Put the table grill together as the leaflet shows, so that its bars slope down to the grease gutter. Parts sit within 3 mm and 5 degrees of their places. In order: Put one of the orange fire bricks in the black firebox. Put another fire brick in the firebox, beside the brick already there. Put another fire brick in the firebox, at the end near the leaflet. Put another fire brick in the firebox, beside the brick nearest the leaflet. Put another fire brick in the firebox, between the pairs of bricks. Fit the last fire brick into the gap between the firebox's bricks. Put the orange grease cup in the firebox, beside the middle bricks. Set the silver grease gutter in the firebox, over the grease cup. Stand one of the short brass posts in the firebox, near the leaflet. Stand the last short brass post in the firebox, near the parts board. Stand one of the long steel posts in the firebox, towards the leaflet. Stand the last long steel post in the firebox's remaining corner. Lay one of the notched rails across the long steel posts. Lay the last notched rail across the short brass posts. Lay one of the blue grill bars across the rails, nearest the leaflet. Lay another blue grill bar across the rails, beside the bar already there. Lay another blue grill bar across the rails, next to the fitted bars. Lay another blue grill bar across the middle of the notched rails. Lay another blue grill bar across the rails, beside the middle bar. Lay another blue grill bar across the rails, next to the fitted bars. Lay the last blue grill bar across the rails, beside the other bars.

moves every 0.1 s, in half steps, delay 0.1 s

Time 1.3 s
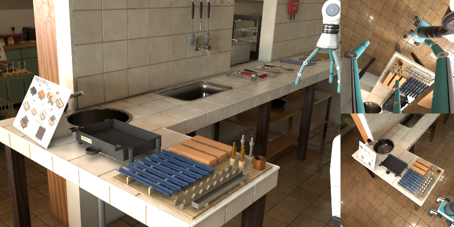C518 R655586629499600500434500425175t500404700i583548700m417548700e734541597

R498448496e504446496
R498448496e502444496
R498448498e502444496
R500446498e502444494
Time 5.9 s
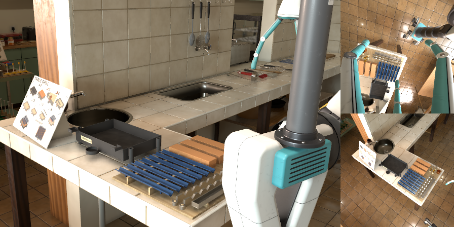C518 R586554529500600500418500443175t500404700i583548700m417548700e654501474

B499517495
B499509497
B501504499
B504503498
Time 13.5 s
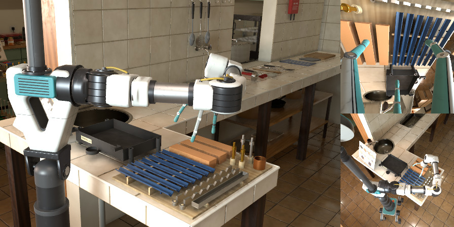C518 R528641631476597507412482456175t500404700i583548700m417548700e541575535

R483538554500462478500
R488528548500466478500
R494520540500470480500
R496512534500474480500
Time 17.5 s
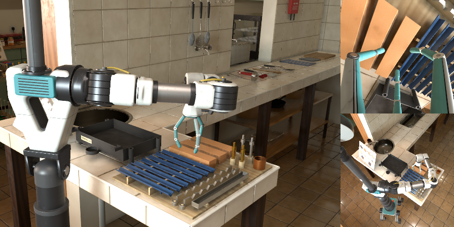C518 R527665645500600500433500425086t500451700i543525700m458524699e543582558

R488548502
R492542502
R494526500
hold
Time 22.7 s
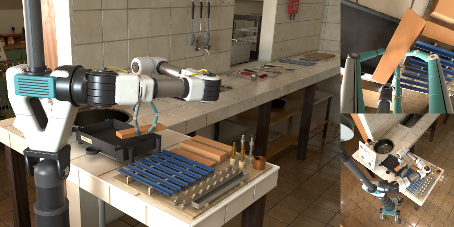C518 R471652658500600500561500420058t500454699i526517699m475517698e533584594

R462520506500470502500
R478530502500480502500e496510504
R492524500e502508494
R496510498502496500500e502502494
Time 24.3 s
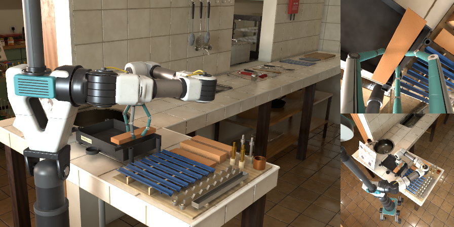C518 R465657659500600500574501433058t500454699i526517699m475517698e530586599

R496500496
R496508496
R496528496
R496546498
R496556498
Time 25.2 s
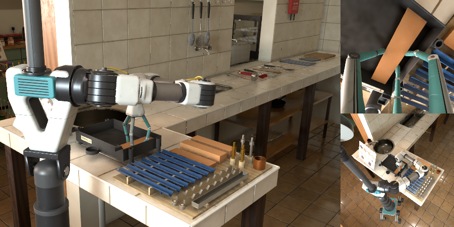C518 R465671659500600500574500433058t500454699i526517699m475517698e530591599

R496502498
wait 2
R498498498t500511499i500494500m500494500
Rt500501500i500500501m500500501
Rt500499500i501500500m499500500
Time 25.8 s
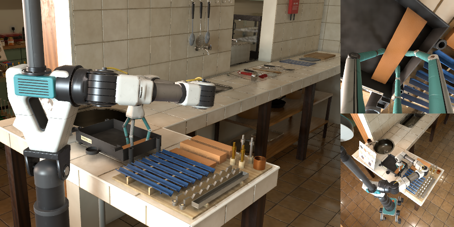C518 R465672659500600501574501433059t500454699i526517699m475517699e530592599

Rt500499500i502500500m498500500
Rt500498500i503500500m497500500
Rt500498500i504501500m496501500
R496498498t500495500i511505500m489505500
Rt500497500i512505500m487505500
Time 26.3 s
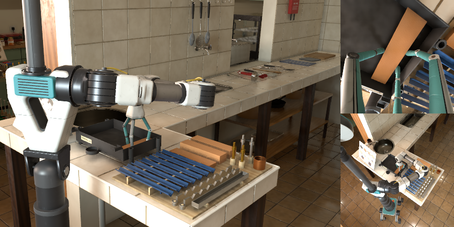C518 R465672659499600501574501433067t500450700i530519699m471519699e530592598

Rt500499500m491504500
Rt500503500
Rt500504500m499500501
Rt500505500
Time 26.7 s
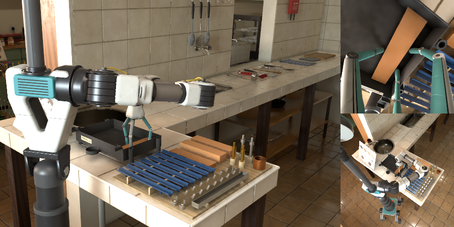C518 R465672659499600501574501433082t500450700i540523699m460524699e530592598

hold
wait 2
R498466498498504500500
R500434498498510500500
R508400500500518498500t500502500
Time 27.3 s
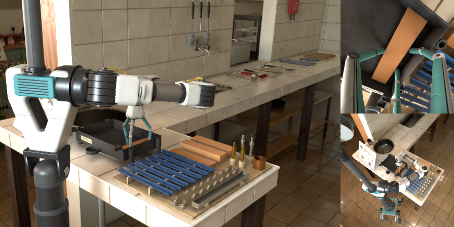C518 R465671659499600500574501433081t500453700i540524699m460523700e530592598

R518392498500526498500t500498500i503501501m497501500
R540412498500534500500t500497500
R560444499500540500500i502501500
R576474499500544500500e524482450
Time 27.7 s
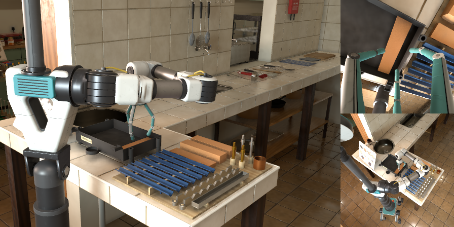C518 R468655659500600500564500423084t500452700i542524700m458524700e531585597

R582490501500546500500e527486444
R584496501500546500500
R584498501500546500500
R584496499500546500500
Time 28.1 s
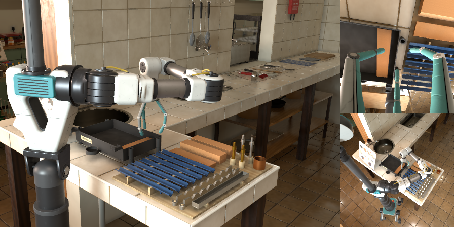C518 R482652659499600500541501409086t500451700i543525699m457524700e536583588

R584496499500544498500
R584496501500544498500
R584498501500546498500
R582498501500546500500
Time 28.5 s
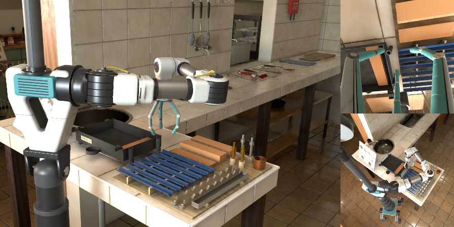C518 R495652659499600500518500402086t500451700i543525699m457524700e539582580

R584498499500546500500
R582498499500546500500
R582498501500546498500
R582498501500546498500
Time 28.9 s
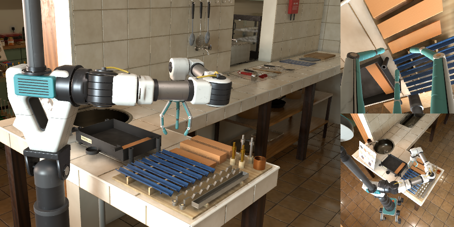C518 R512652659499600500487500401086t500451700i543525699m457524700e540582575

R582496501500544498500
R582496499500546498500
R580498499500544498500
R574506499500542500500
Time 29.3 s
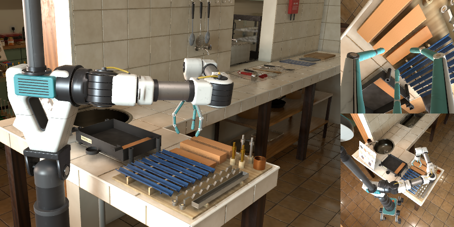C518 R527652659500600500460500408086t500451700i543525699m457524700e541582571

R564518501500538500500e502496492
R542534500502532498500e500504498
R522548498502524498500e500508498
R506554498500516498500
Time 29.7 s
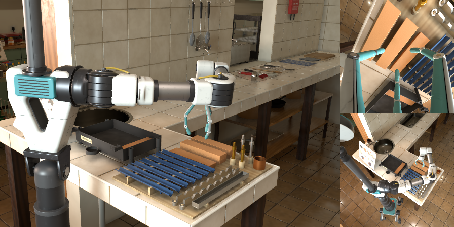C518 R539655660499600500440499420086t500451700i543525699m457524700e541581570

R500554498500510500500
R496534498500506500500
R496516498
hold
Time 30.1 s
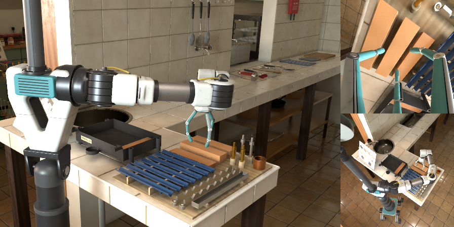C518 R540664660499600500433499425086t500451700i543525699m457524700e541584571

hold
hold
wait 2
R496516500
R494536500
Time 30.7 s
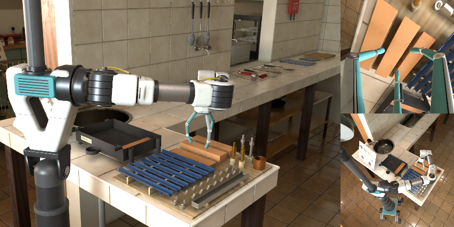C518 R540665660500600500433500426086t500451700i543525699m457524700e541584571

R494548500
R494542500
R496526500
hold
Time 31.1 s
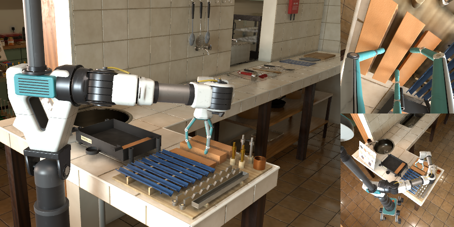C518 R540672660500600500433499426086t500451700i543525699m457524700e540586571

hold
R496498498t500503500i498499500m503499500
Rt500508500i493496500m507496500
Rt500512500i490494500m511494500
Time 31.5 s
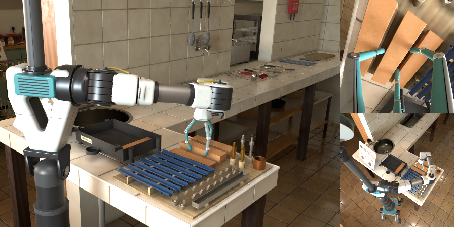C518 R540674660500600500433500426082t500453700i542524699m459524700e540586572

Rt500500499i490494500m510494500
Rt500504499i496498499m504497499
Rt500513498i489492498m510492497
Rt500523496i482487495m518487494
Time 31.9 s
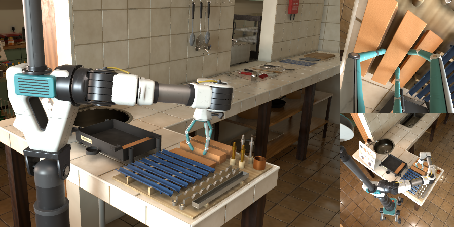C518 R540674660500600500433500426068t500455699i533520699m467520700e540586572

Rt500524495i481485494m519485494
Rt500528495i483483495m517482495
Rt500526496i488482496m512481496
Ri490481496
Rt500526495i491480496m510480496
hold
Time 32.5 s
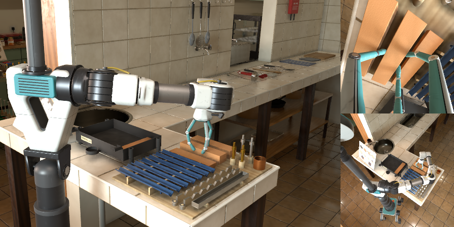C518 R540674660500600500433500426057t500457699i524518698m475518698e540586572

Ri493480496m508479496
hold
Ri494479496m507479496
hold
Ri495479496m506479496
R498496500
Ri482486494m519486494
R498494500
hold
Ri490484495m509483495
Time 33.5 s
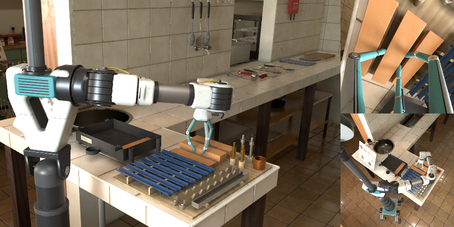C518 R540674660500600500433500426052t500457699i520519697m481519697e540586572

hold
Ri491482496m507482496
R496478498500498498500t500524496i494483497m505483497
R496448498500492498500t500523496i497484497m502483497
R490414500502484500500t500522497i498485498m501485498
R476386502502474500500t500522497i499486498m500485498
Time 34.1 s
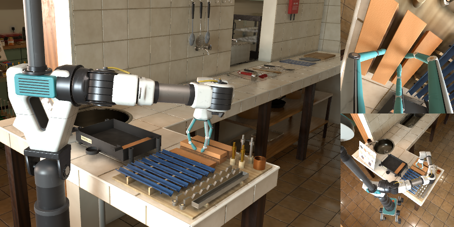C518 R540673660500600500434500425051t500456699i519518697m481518697e540586572

R454390504500466500500t500521497i500486498m500486498
R430412507500460500500i501487499m499487499
R410446509498456500500i502487499m498487499
R398472513500454500500t500521497
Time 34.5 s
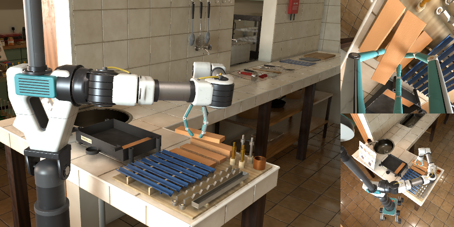C518 R534654661500600500449500414052t500455699i520518697m480517698e541582572

R392486513500452500500i503487499m497487499
R390494513500452500500e490502538
R390494513500452500500e488502542
R392494511500454500500e486502544
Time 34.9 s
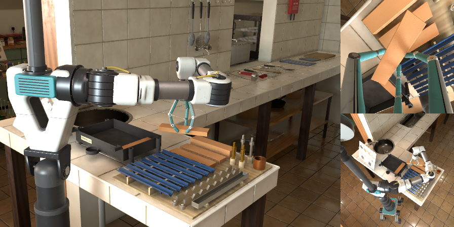C518 R518652663500600500472500404053t500455699i520518698m480517698e539582578

R392494511500454500500e486504542
R394494511500454500500e482502550
R394494511500454500500
R396494513502454502500
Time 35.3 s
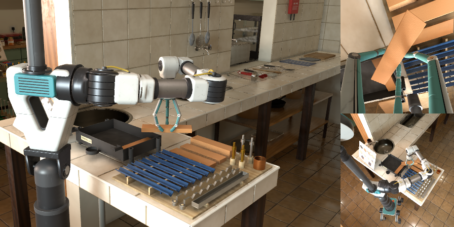C518 R498652666500600500503500400053t500455699i520518698m480517698e536582587

R398494511502454502500
R400494511502454502500
R402494511500454500500
R402494511500454500500
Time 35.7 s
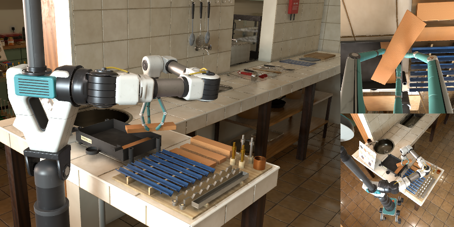C518 R480652669500600500531500405053t500455699i520518698m480517698e532583597

R402494511500454500500
R402494509502454500500
R408498509502456500500
R416502509502458500500
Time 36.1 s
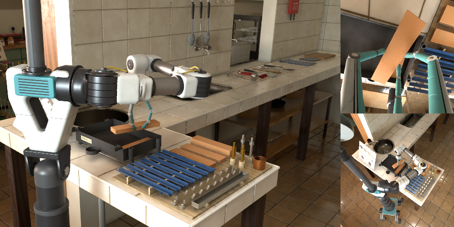C518 R464651671500600500556500417053t500455699i520518698m480517698e525584608

R436514507500466502500
R460528504500476502500
R482530500
hold
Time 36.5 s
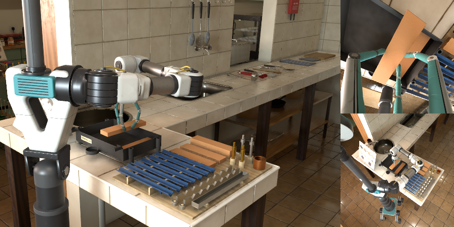C518 R452654673500600500572500431053t500455699i520518698m480517698e519586615

R498502498502498500500
hold
hold
Ri504487499m496487499
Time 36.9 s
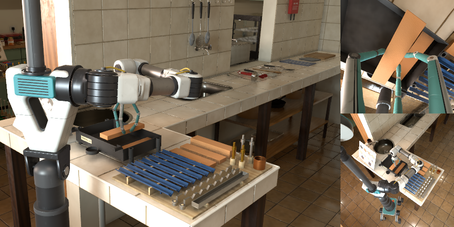C518 R452657673500600500574500433053t500455699i520518698m480517698e519587615

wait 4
R496496496
hold
hold
R496494498
hold
hold
R494498498500500500500
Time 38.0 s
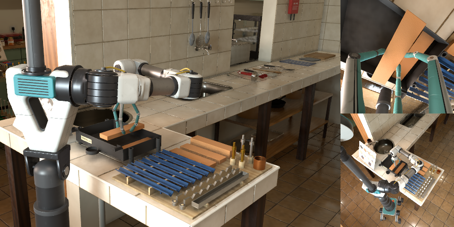C518 R451657673500600500574500433053t500455699i521517698m480517698e519587615

R492506500
R492526500
R494546500
R496556498
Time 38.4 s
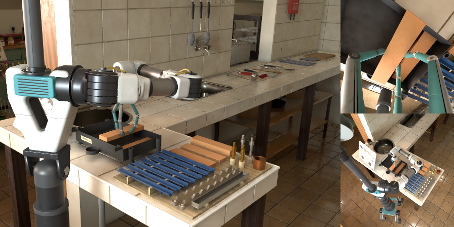C518 R450660673500600500574500433053t500455699i521517698m480517698e518588616

R500554496
R506542490e508514486
R514526482
R522512476
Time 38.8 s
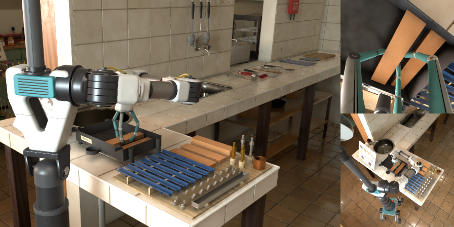C518 R451670673500600500574500433053t500455699i521517698m480517698e518593615

R526502470
R526496472
R524496474
R520496478
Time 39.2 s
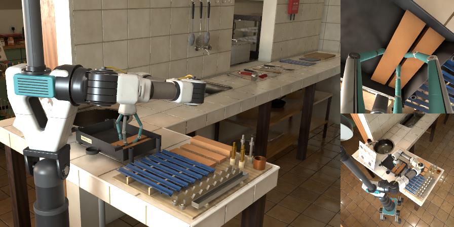C518 R456672668500600500574500433053t500455700i521517698m480517698e522593610

R514496482
R504498492
R494498500
R490498504
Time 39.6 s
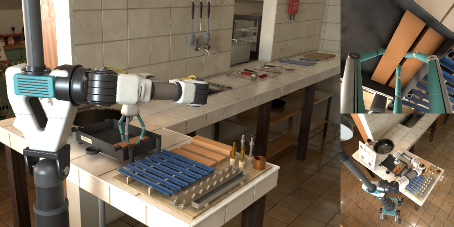C518 R458672666500600500574500433053t500455700i521517698m480517698e524592607

hold
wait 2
R498498498500500500500t500516498i501494500m497491500
Rt500506500i501497500m499497500
Rt500499500i501500500m499500500
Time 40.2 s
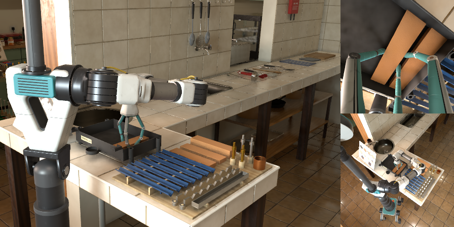C518 R458672667500600500574500433053t500454700i520518698m480517698e523593608

Rt500499500i502500500m499500500
Rt500498500i503500500m498500500
Rt500498500i503500500m497501500
Rt500495500i508503500m492503500
Rt500495500i518506501m483506501
Rt500498500i516505501m485504501
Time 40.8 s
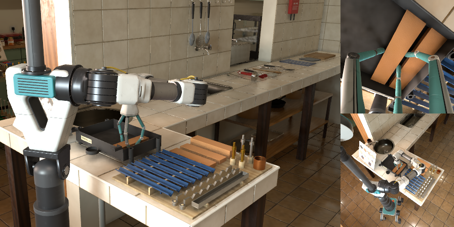C518 R458672667500600500574500433063t500450700i525519698m475519698e523593608

Rt500501500i511503501m488504501
R498498498t500503500i506503501m492503501
Rt500504500i505503501
Rt500505500
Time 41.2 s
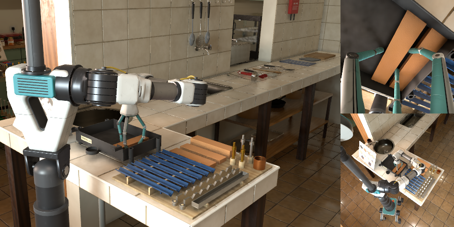C518 R457672667500600500574500433082t500449700i540522699m460522699e523593608

Rm497503500
hold
Rm498503500
R500492496i501503500m499503500
R500466496500502500500
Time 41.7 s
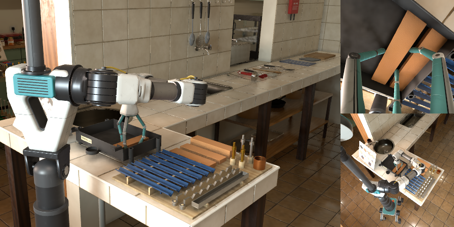C518 R457672667500600500574500433082t500453700i542523700m458523700e523593608

R502432498500508500500m500503500
R512400498500516500500i500503500
R524390500500524500500t500497500i501501500m499501500
R552412502500532500500i501500500m499500500
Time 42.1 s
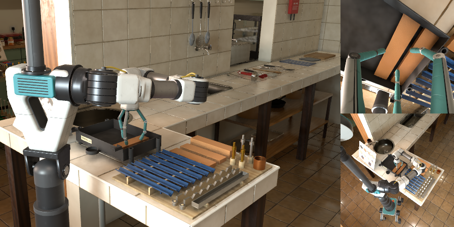C518 R458663667499600500571500430084t500454700i542525700m458525700e524589607

R578446505500540500500i501499500m499499500
R598478507498546500500i500499500m500499500
R606492507498546500500
R608496509500546498500e531488446
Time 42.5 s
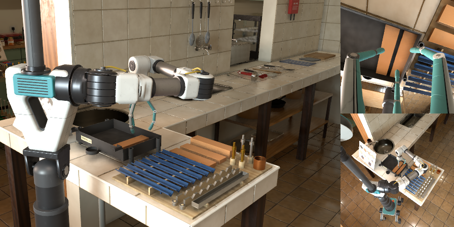C518 R470652668499600500554500416086t500451700i543525700m457525700e529584601

R608498509500546498500
R606496507500548498500
R606496507500548498500
R606496507500546498500
